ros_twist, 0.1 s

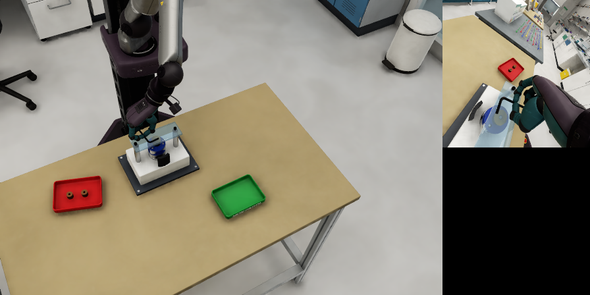R 496 -133 152, 6 0 -100, 2 -100 0, 0, tips 18 37 106, 22 51 108, 6 45 62, -10 43 56, -22 42 51. Base. Camera 1347 -325 1255, -52 29 -80, 43 90 5

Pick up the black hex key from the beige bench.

twist: {linear: {x: 0.001, y: 0.001, z: -0.022}, angular: {x: 0.00, y: 0.00, z: 0.00}}
gripper: {position: 0.000}
thumb: {thumb_x: 0.000, thumb_y: 0.000, thumb_z: 0.000}
index: {index_x: 0.000, index_y: 0.000, index_z: 0.000}
middle: {middle_x: 0.000, middle_y: 0.000, middle_z: 0.000}
ring: {ring_x: 0.000, ring_y: 0.000, ring_z: 0.000}
little: {little_x: 0.000, little_y: 0.000, little_z: 0.000}
cmd_vel: {linear: {x: 0.000, y: 0.000}, angular: {z: 0.00}}
